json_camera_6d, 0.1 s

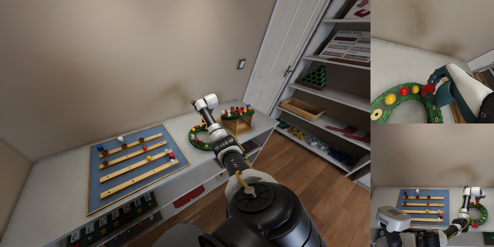R 140 -42 912, -2 78 62, 11 -62 78, 22, tips 15 27 124, 24 64 125, 6 64 125, -11 43 56, -22 42 51. Base. Camera 1473, 2 -78 -63
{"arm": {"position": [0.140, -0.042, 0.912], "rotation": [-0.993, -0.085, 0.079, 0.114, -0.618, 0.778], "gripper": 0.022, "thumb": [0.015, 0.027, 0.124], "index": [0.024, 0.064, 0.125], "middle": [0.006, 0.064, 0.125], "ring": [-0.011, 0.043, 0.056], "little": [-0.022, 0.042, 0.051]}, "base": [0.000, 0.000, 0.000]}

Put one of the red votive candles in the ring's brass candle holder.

{"arm": {"position": [0.157, -0.033, 0.928], "rotation": [-0.993, -0.084, 0.080, 0.116, -0.621, 0.775], "gripper": 0.007, "thumb": [0.016, 0.042, 0.120], "index": [0.023, 0.056, 0.123], "middle": [0.006, 0.057, 0.123], "ring": [-0.011, 0.043, 0.056], "little": [-0.022, 0.042, 0.051]}, "base": [0.000, 0.000, 0.000]}
